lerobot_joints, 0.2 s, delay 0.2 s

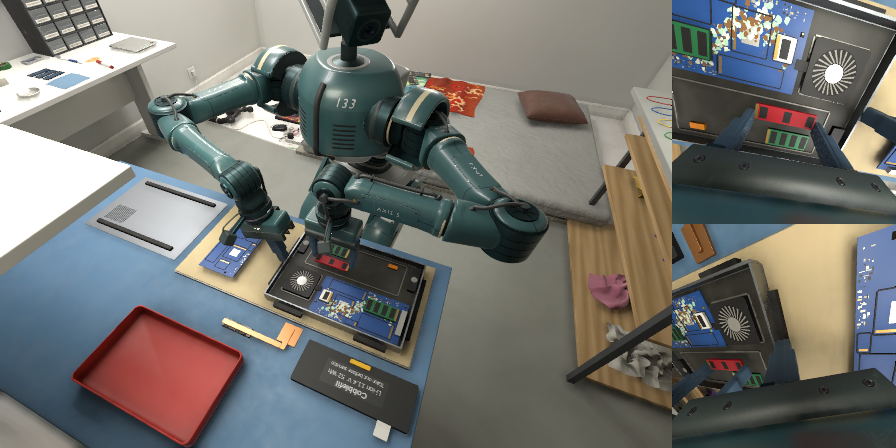R joints 91 12 -92 96 -83 70 -111, 392 86 36, -8 32 -94, 23 -92 -33, 0. L joints 92 56 -89 132 93 -92 90, 333 189 51, 0 1 -100, 24 -97 -1, 79. Torso joints 247. Base. Camera 689 463 637, -55 -41 -73, -61 80 0
{"right_j1.pos": 90.6, "right_j2.pos": 12.3, "right_j3.pos": -92.5, "right_j4.pos": 96.3, "right_j5.pos": -83.0, "right_j6.pos": 69.6, "right_j7.pos": -111.4, "right_grip.pos": 0, "left_j1.pos": 92.5, "left_j2.pos": 55.9, "left_j3.pos": -88.9, "left_j4.pos": 131.6, "left_j5.pos": 93.2, "left_j6.pos": -91.7, "left_j7.pos": 89.9, "left_grip.pos": 72, "t1.pos": 246.7, "forward.pos": 0.0, "left.pos": 0.0, "turn_left.pos": 0.0}

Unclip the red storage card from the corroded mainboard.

{"right_j1.pos": 90.3, "right_j2.pos": 11.8, "right_j3.pos": -92.4, "right_j4.pos": 96.2, "right_j5.pos": -83.1, "right_j6.pos": 68.7, "right_j7.pos": -111.4, "right_grip.pos": 0, "left_j1.pos": 90.0, "left_j2.pos": 54.8, "left_j3.pos": -90.4, "left_j4.pos": 131.9, "left_j5.pos": 89.9, "left_j6.pos": -89.9, "left_j7.pos": 90.8, "left_grip.pos": 63, "t1.pos": 246.6, "forward.pos": -0.1, "left.pos": 0.0, "turn_left.pos": 0.0}
